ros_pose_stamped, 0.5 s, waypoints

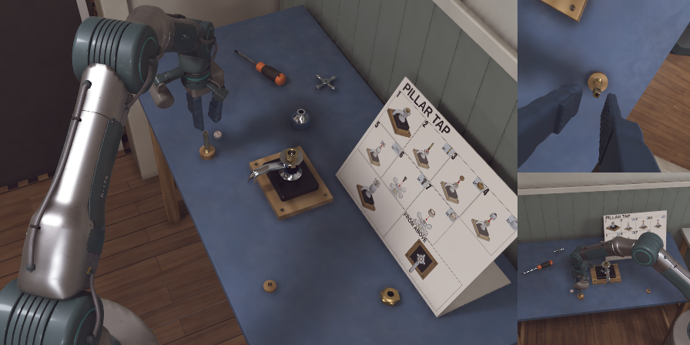R 604 353 942, -2 0 -100, -98 19 2, 27. Base. Camera -28 -489 2000, 45 46 -77, 71 -71 -1
pose: {position: {x: 0.6044, y: 0.3529, z: 0.9421}, orientation: {x: 0.638, y: -0.770, z: -0.004, w: 0.007}}
gripper: {position: 0.0267}
base: {forward: 0.0000, left: 0.0000, turn_left: 0.000}

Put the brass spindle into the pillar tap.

pose: {position: {x: 0.6060, y: 0.3528, z: 0.9286}, orientation: {x: 0.658, y: -0.753, z: -0.001, w: 0.002}}
